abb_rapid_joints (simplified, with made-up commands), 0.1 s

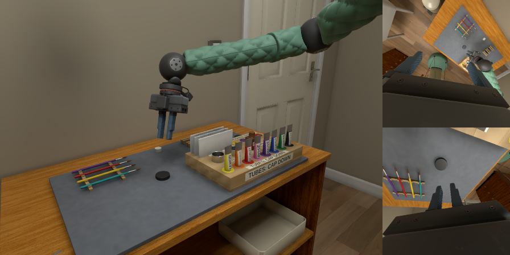R joints 53 57 -70 104 82 -69 131, 723 -285 153, 0 34 -94, -100 -1 0, 20. L joints 106 20 -90 82 -76 97 -117, 840 -36 625, 0 0 -100, 0 -100 0, 110. Torso joints 873. Camera 327 302 403, 44 -84 -31, -89 -45 -3
T_ROB_R: MoveAbsJ [52.6,56.8,-70.4,103.6,82.4,-68.5,130.7], v10, fine, tool0;
T_ROB_R: g_MoveTo 19.8;
T_ROB_L: MoveAbsJ [106.0,20.1,-89.7,82.5,-76.2,97.4,-116.6], v10, fine, tool0;
T_ROB_L: g_MoveTo 110.0;
Set_torso [873.4];

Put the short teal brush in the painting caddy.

T_ROB_R: MoveAbsJ [48.7,54.5,-65.8,97.8,90.4,-55.3,132.7], v400, fine, tool0;
